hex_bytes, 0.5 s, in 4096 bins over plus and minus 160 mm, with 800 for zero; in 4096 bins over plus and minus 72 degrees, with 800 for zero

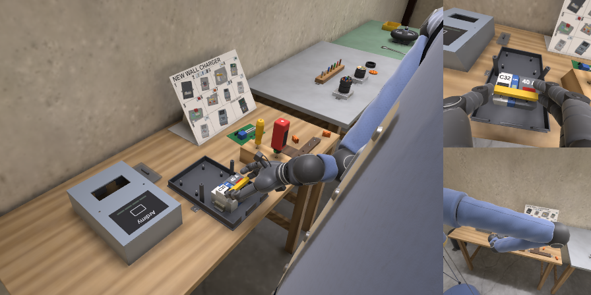R 74 684 730, -58 65 49, 57 -10 81, 80, tips 0 -57 177, 15 40 178, -15 52 178. Base. Camera 790, 1 60 80, 100 -2 0

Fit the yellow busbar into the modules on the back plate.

7E67F881D80A7FD7FA90480081D7FF8007EC8058007E3809800800800
